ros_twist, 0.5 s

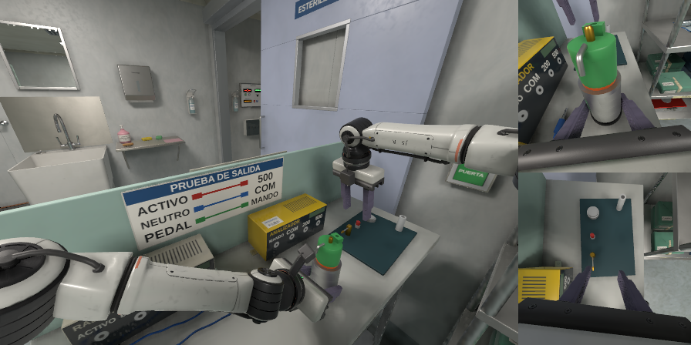R 559 -466 1034, 4 -27 -96, -98 -18 1, 60. L 453 -292 915, 33 -76 -56, -92 -40 0, 67. Base. Camera 159 -27 1368, 89 -27 -38, -29 -96 0

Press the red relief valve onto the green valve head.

right_twist: {linear: {x: 0.111, y: -0.160, z: -0.100}, angular: {x: -0.26, y: -0.09, z: 0.54}}
right_gripper: {position: 0.028}
left_twist: {linear: {x: 0.000, y: 0.000, z: 0.000}, angular: {x: 0.00, y: 0.00, z: 0.00}}
left_gripper: {position: 0.059}
cmd_vel: {linear: {x: 0.000, y: 0.000}, angular: {z: 0.000}}
